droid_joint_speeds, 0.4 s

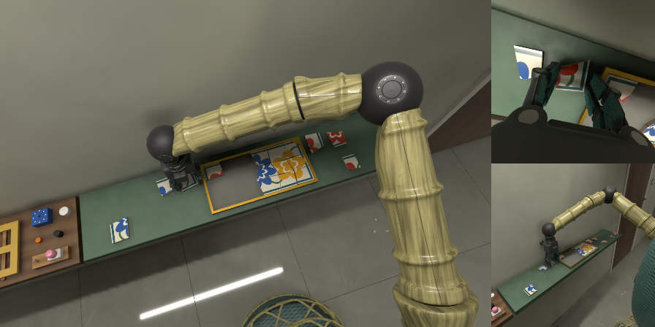R joints 117 14 63 97 116 70 -102, 703 107 28, 0 0 -100, -11 -99 0, 58. Torso joints 505. Base. Camera 320 42 856, 39 -13 -91, -39 -92 -4

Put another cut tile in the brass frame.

[-0.01, -0.01, -0.01, 0.00, -0.01, -0.01, 0.00, 0.56, 0.000, 0.000, 0.000, 0.000]
